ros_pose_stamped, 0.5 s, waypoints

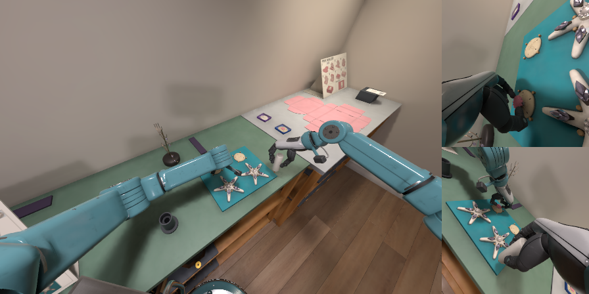R 573 -143 116, -6 7 -100, 51 86 3, 21, tips 15 27 124, 21 63 125, 4 63 125. L 573 124 25, -1 31 -95, -100 -5 0, 14, tips 17 -26 107, 17 -65 108, 6 -44 68. Base. Head 10 44. Camera 155 14 572, 71 13 -70, 18 -98 0
right_pose: {position: {x: 0.5726, y: -0.1431, z: 0.1156}, orientation: {x: -0.261, y: -0.964, z: -0.026, w: 0.039}}
right_gripper: {position: 0.0207}
right_thumb: {thumb_x: 0.0154, thumb_y: 0.0273, thumb_z: 0.1241}
right_index: {index_x: 0.0210, index_y: 0.0635, index_z: 0.1253}
right_middle: {middle_x: 0.0044, middle_y: 0.0625, middle_z: 0.1248}
left_pose: {position: {x: 0.5728, y: 0.1241, z: 0.0253}, orientation: {x: -0.718, y: 0.679, z: 0.112, w: 0.109}}
left_gripper: {position: 0.0141}
left_thumb: {thumb_x: 0.0173, thumb_y: -0.0255, thumb_z: 0.1068}
left_index: {index_x: 0.0175, index_y: -0.0651, index_z: 0.1075}
left_middle: {middle_x: 0.0064, middle_y: -0.0442, middle_z: 0.0679}
base: {forward: 0.0000, left: 0.0000, turn_left: 0.000}
head: {pan: 0.176, tilt: 0.769}

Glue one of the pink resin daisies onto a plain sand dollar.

right_pose: {position: {x: 0.5726, y: -0.1431, z: 0.1158}, orientation: {x: -0.261, y: -0.964, z: -0.026, w: 0.039}}
right_gripper: {position: 0.0059}
right_thumb: {thumb_x: 0.0164, thumb_y: 0.0353, thumb_z: 0.1226}
right_index: {index_x: 0.0211, index_y: 0.0572, index_z: 0.1239}
right_middle: {middle_x: 0.0046, middle_y: 0.0607, middle_z: 0.1242}
left_pose: {position: {x: 0.5731, y: 0.1229, z: 0.0173}, orientation: {x: -0.717, y: 0.679, z: 0.112, w: 0.109}}
left_gripper: {position: 0.0120}
left_thumb: {thumb_x: 0.0167, thumb_y: -0.0263, thumb_z: 0.1062}
left_index: {index_x: 0.0177, index_y: -0.0625, index_z: 0.1066}
left_middle: {middle_x: 0.0064, middle_y: -0.0441, middle_z: 0.0680}
